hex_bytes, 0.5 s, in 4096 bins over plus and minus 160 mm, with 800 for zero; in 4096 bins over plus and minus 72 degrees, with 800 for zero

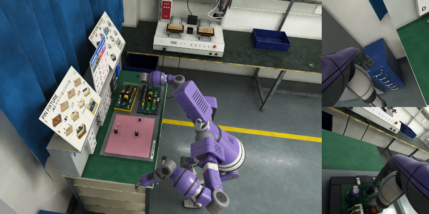R -2 1428 1557, 3 100 4, 68 -5 73, 15, tips 16 25 124, 15 67 126, 7 44 65, -10 42 58. L -7 1283 572, 0 100 0, 98 0 19, 96, tips 15 12 123, 21 -106 124, 4 -106 125, -13 -107 122. Base. Camera 1480, 4 73 68, 100 -6 0

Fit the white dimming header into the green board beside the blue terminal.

7F87E76F38008017F1D397F28068008008008008017ED8338017F1834800800800800800800000800800800800800800800800800800800800800800800
